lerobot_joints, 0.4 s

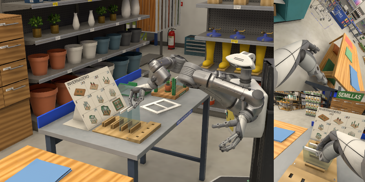R joints 111 22 -72 69 -116 81 -73, 688 177 147, 26 38 -89, 90 -44 7, 0, tips 18 45 131, 24 60 134, 6 60 133, -11 45 61. L joints 119 36 78 143 -74 -102 -17, 283 546 157, 93 3 -36, 19 -88 43, 104, tips 9 10 133, 25 -112 135, 6 -113 135, -11 -113 131. Torso joints 442. Base. Camera 544 2024 865, 6 -94 -32, -100 -7 -1
{"right_j1.pos": 111.1, "right_j2.pos": 21.9, "right_j3.pos": -71.6, "right_j4.pos": 69.2, "right_j5.pos": -115.6, "right_j6.pos": 81.4, "right_j7.pos": -73.1, "right_grip.pos": 0, "right_thumb_x.pos": 17.9, "right_thumb_y.pos": 45.1, "right_thumb_z.pos": 131.0, "right_index_x.pos": 23.9, "right_index_y.pos": 60.4, "right_index_z.pos": 133.9, "right_middle_x.pos": 6.3, "right_middle_y.pos": 59.7, "right_middle_z.pos": 132.8, "right_ring_x.pos": -11.0, "right_ring_y.pos": 45.3, "right_ring_z.pos": 61.3, "left_j1.pos": 119.2, "left_j2.pos": 35.6, "left_j3.pos": 78.0, "left_j4.pos": 142.8, "left_j5.pos": -74.2, "left_j6.pos": -102.1, "left_j7.pos": -16.8, "left_grip.pos": 100, "left_thumb_x.pos": 8.8, "left_thumb_y.pos": 9.9, "left_thumb_z.pos": 133.1, "left_index_x.pos": 24.9, "left_index_y.pos": -112.5, "left_index_z.pos": 134.8, "left_middle_x.pos": 6.5, "left_middle_y.pos": -112.5, "left_middle_z.pos": 135.3, "left_ring_x.pos": -11.4, "left_ring_y.pos": -113.2, "left_ring_z.pos": 131.3, "t1.pos": 441.7, "forward.pos": 0.0, "left.pos": 0.0, "turn_left.pos": 0.0}

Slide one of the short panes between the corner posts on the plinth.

{"right_j1.pos": 112.2, "right_j2.pos": 22.2, "right_j3.pos": -70.9, "right_j4.pos": 68.0, "right_j5.pos": -114.6, "right_j6.pos": 81.9, "right_j7.pos": -74.5, "right_grip.pos": 0, "right_thumb_x.pos": 23.9, "right_thumb_y.pos": 90.1, "right_thumb_z.pos": 98.0, "right_index_x.pos": 20.3, "right_index_y.pos": 34.3, "right_index_z.pos": 119.5, "right_middle_x.pos": 5.4, "right_middle_y.pos": 38.4, "right_middle_z.pos": 118.6, "right_ring_x.pos": -11.0, "right_ring_y.pos": 45.9, "right_ring_z.pos": 60.5, "left_j1.pos": 119.2, "left_j2.pos": 35.6, "left_j3.pos": 78.0, "left_j4.pos": 142.8, "left_j5.pos": -74.2, "left_j6.pos": -102.0, "left_j7.pos": -16.8, "left_grip.pos": 100, "left_thumb_x.pos": 8.8, "left_thumb_y.pos": 9.9, "left_thumb_z.pos": 133.1, "left_index_x.pos": 24.9, "left_index_y.pos": -112.5, "left_index_z.pos": 134.8, "left_middle_x.pos": 6.5, "left_middle_y.pos": -112.5, "left_middle_z.pos": 135.3, "left_ring_x.pos": -11.4, "left_ring_y.pos": -113.2, "left_ring_z.pos": 131.3, "t1.pos": 441.6, "forward.pos": -0.2, "left.pos": 0.1, "turn_left.pos": 0.0}
